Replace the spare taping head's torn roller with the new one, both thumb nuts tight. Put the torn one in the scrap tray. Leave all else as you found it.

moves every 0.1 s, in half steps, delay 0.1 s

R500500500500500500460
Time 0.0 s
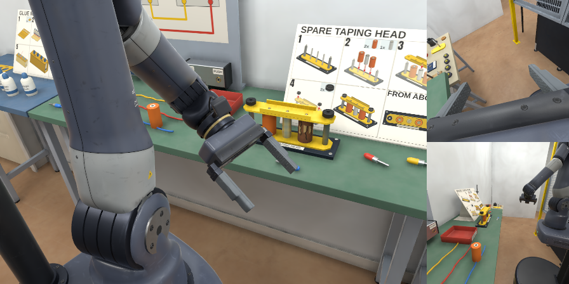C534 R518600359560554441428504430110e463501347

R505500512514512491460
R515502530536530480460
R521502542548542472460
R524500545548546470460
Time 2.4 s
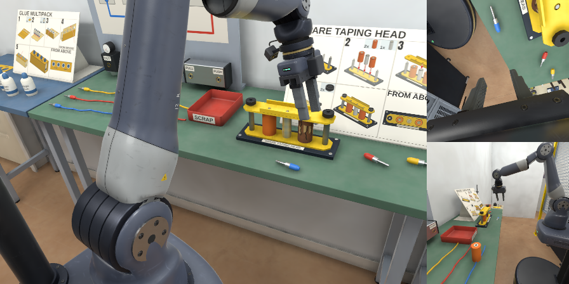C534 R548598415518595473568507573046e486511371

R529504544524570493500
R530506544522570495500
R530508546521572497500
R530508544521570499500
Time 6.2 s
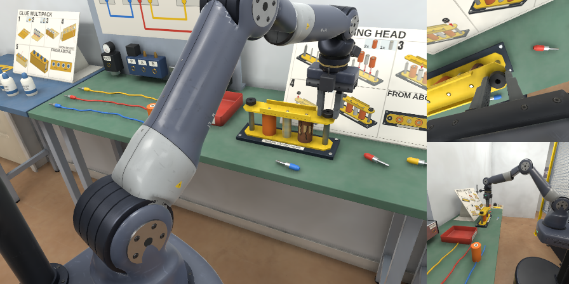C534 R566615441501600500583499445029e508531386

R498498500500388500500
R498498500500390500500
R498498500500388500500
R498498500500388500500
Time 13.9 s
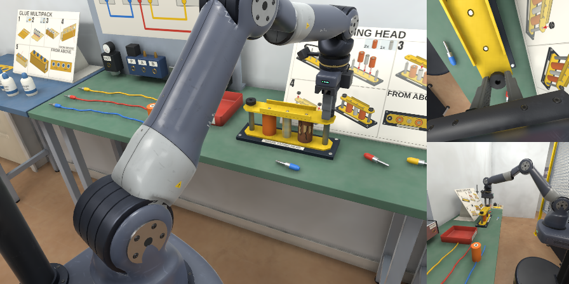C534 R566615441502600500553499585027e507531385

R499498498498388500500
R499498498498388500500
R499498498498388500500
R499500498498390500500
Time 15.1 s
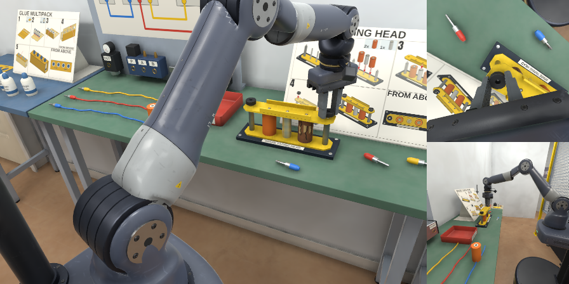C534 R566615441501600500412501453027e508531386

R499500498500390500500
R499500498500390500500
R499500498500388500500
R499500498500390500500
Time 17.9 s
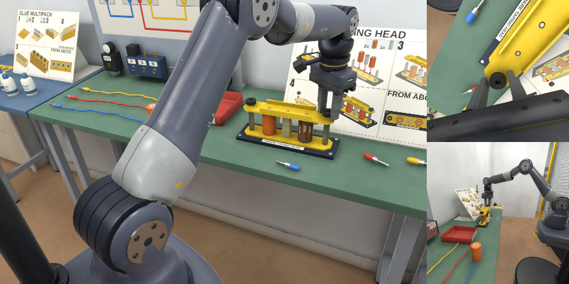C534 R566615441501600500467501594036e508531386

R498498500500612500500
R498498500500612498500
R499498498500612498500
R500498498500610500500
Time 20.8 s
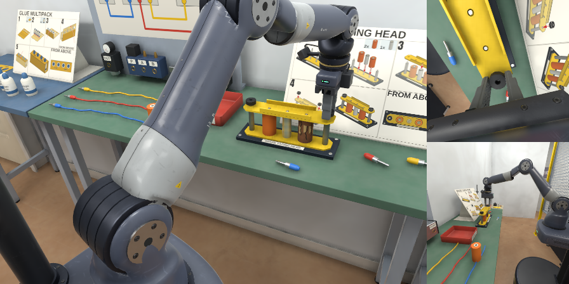C534 R566615441502600500544499590028e508531385

R496500499500388502500
R497500497500390502500
R497500497500390502500
R497500497498390500500
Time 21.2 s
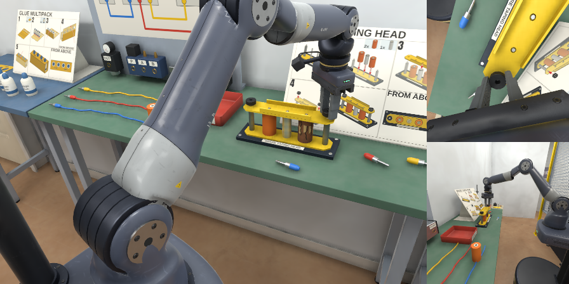C534 R566615441502600500472500596028e508531385

R497500497498388500500
R497500497498390501500
R497500497498390501500
R497500497498388500500
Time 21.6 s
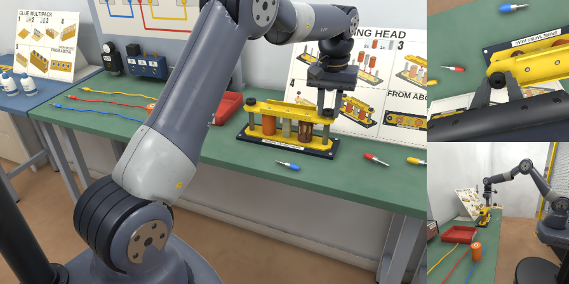C534 R566615441501600500406501535028e508531385

R499500498500390500500
R499500498500388500500
R499500498500388500500
R499500498500388500500
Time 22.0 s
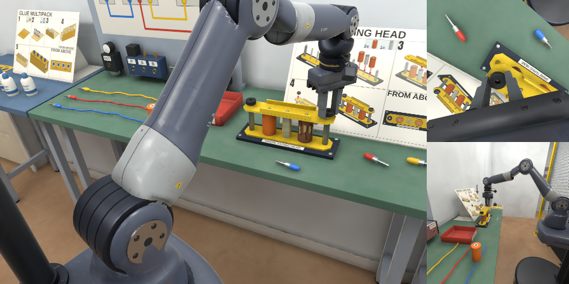C534 R566615441501600500407501463028e508531385

R499500498500390500500
R499500498500390500500
R499500498500390500500
R499500498500390500500
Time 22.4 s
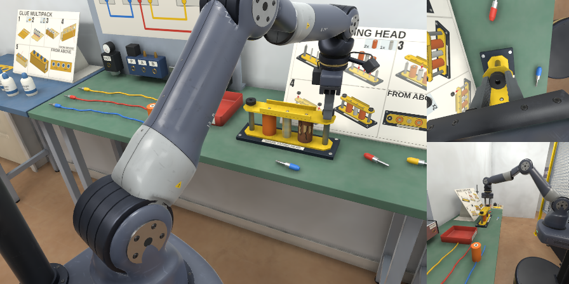C534 R566615441501600500475500403028e508531385

R499500498500388500500
R499500498500398500510
R499502498500436500508
R499500498500476500500
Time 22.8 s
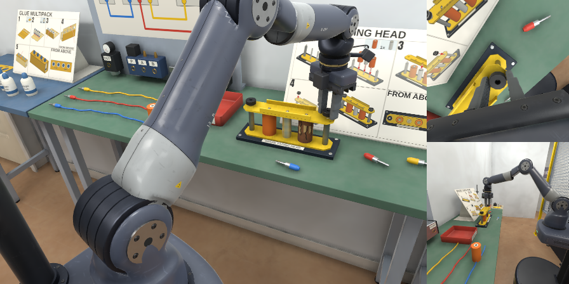C534 R566615441501600500550499413036e508531385

hold
R500496500500508498500
R500498500500542498500
R499498498500578500500
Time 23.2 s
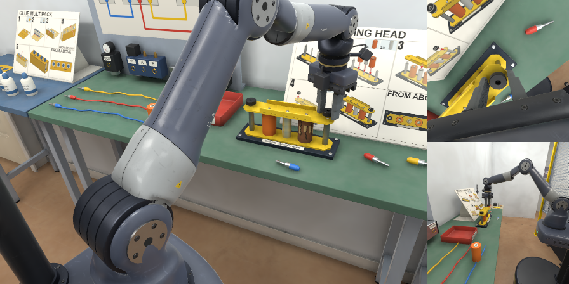C534 R566615441502600500548499412036e508531386

R499498498500596500500
R500498498500598500500
R500498498502600500500
R499500498500600500500
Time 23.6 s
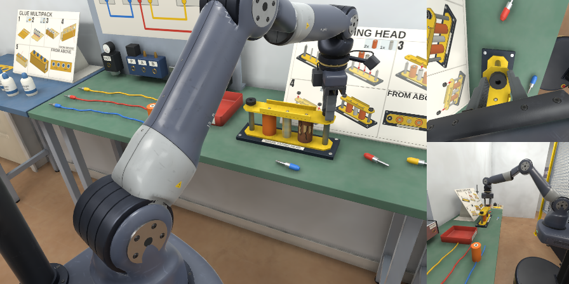C534 R566615441501600500479500402036e508531386

R499498498500598500500
R499498498500596500500
R499498498500598500500
R499498498500598500500
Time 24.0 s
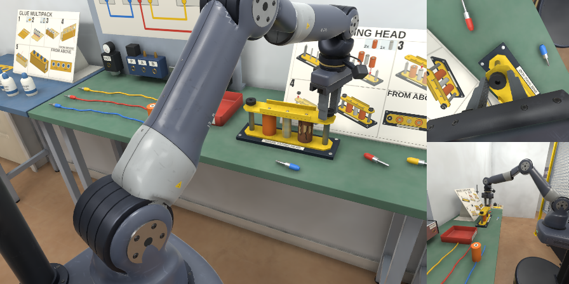C534 R566615441501600500418501443036e508531386

R499498498500598500500
R500498498500598500500
R500498498500598500500
R499500498500592500500
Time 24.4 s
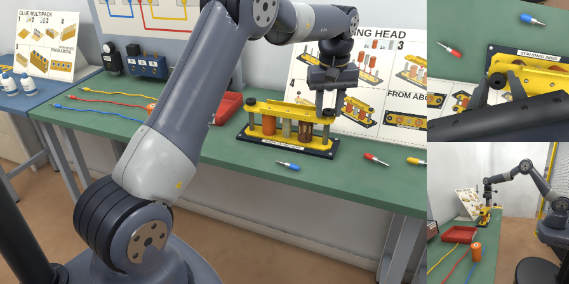C534 R566615441501600500401501513036e508531386

R499498498500558500500
R499498498500520498500
hold
R498498500500500500464
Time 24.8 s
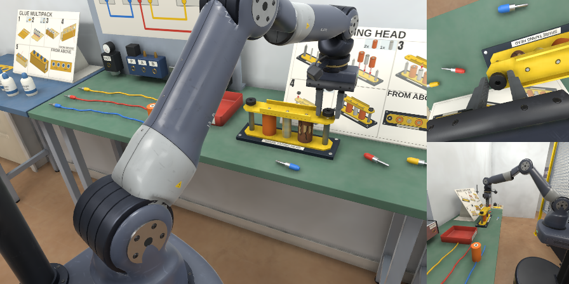C534 R566615441502600500412502547036e508531385

hold
hold
hold
R498498500500496500500
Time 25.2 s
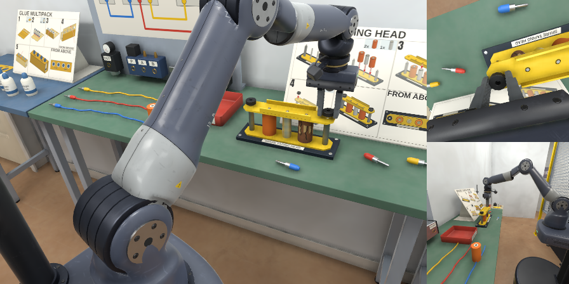C534 R566615441502600500412502547029e508531386

R498494500500486500500
R498492500502470500500
R498490500500438500500
R498490500500406500500
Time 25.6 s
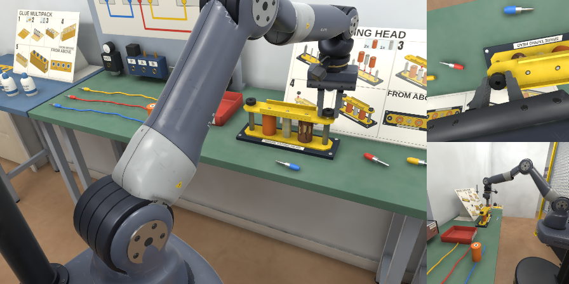C534 R566615441502600500405502531029e508531385

R498490500502390500500
R498490500500390500500
R498490500500390500500
R498492500500388502500
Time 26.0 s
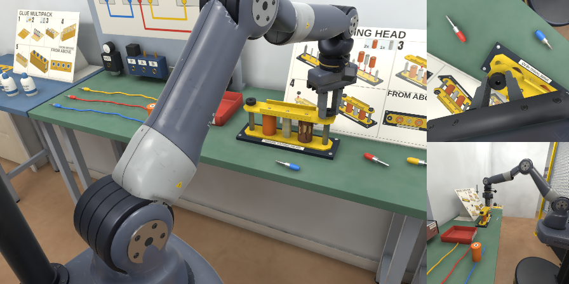C534 R566615441502600500411501454029e507531385

R498492500500388502500
R496492499500388500500
R496492499500388500500
R496492499500388502500
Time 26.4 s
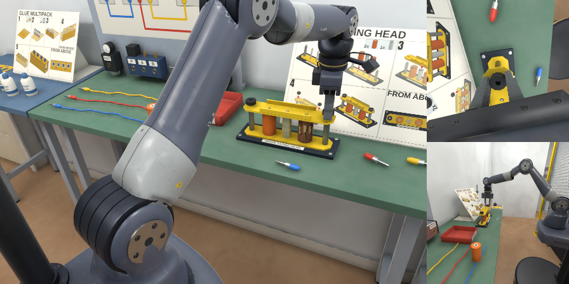C534 R566615441502600500475500403029e507531385

R499496498500388502500
R500500498500400500500
R500500498500436500500
R499498498500476500500
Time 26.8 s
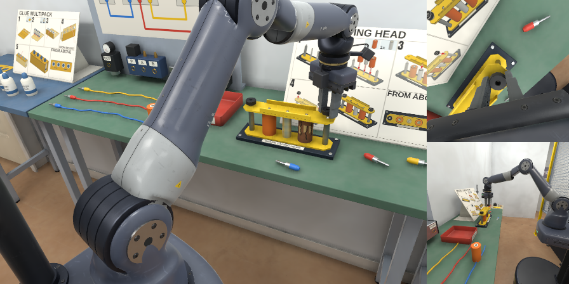C534 R566614441501600500550499413029e507531385

hold
hold
R503472486500504500500
R509450469500510500500
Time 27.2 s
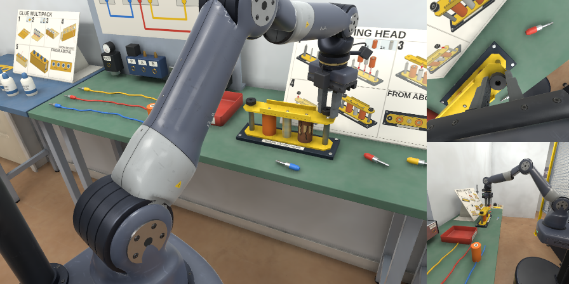C534 R566614441501600499553499415029e507531385

R519458439500518500500
R524486415500524500500
R528510408500526500500
R527528412500524500500
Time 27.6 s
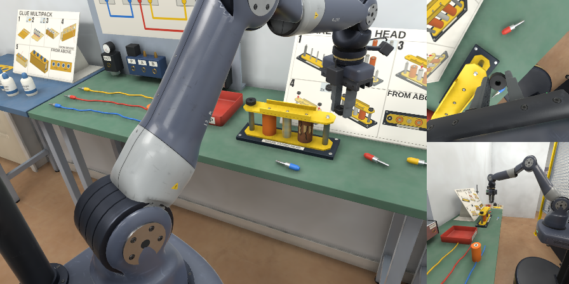C534 R570608427501600500540499409029e507525378

R522552427500520500500
R515574446500516500500
R508590465500510500500
R505592479500506498500
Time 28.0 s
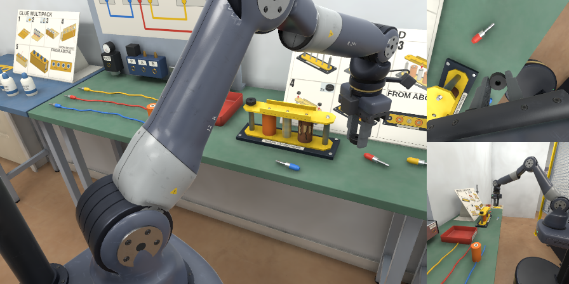C534 R575621413501600500527500404029e510525372

R500586490
R499574496
R499550498500500500500
R499524498
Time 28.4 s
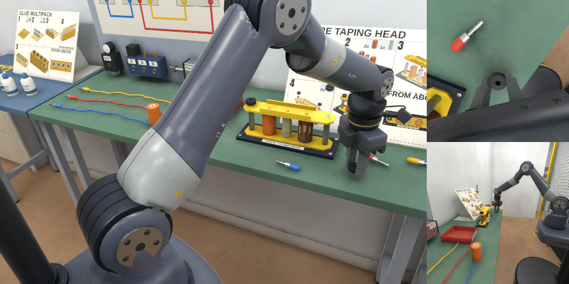C534 R575639411501600500526500403029e516531374

R499506498
hold
hold
R498500500500500500516
hold
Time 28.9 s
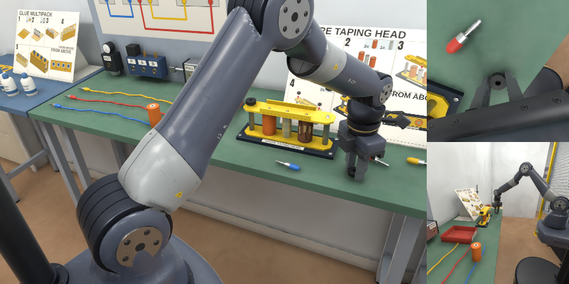C534 R575641411501600500526500403029e518532375

hold
hold
hold
hold
R500468498
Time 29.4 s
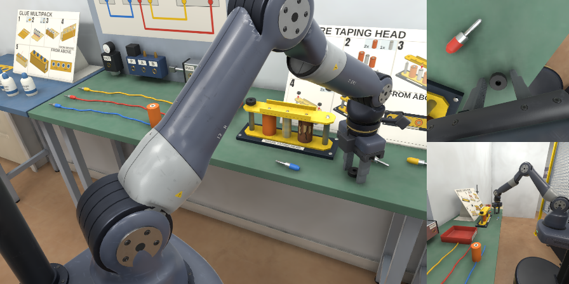C534 R575641411501600500526500403045e518532375

R500436500500504500500
R495414503500514500500
R489404510500526500500
R479400520500550500500
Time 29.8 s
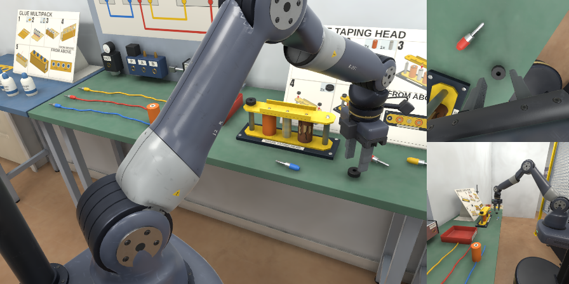C534 R575632411501600500523500403045e514528373

R471406528500574500500
R465426535500592500500
R461446536500602502500
R460464538500606502500
